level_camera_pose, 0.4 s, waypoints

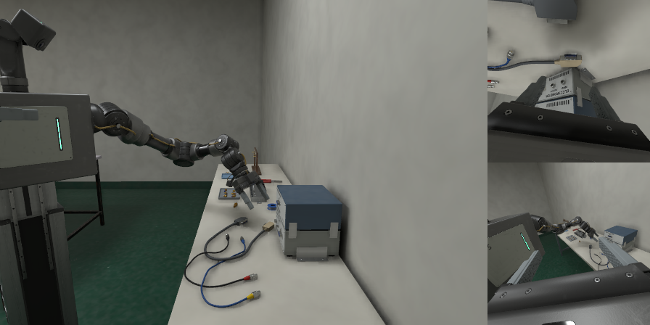R -453 24 555, 40 7 91, 92 -5 -40, 110. L 63 386 1082, 52 77 -36, 71 -16 69, 83. Camera 493, 0 20 98, 100 -1 0
R387506389540507591592495460110 L516596520552577464571484569083

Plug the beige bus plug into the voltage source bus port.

L516606522546582467558500581083
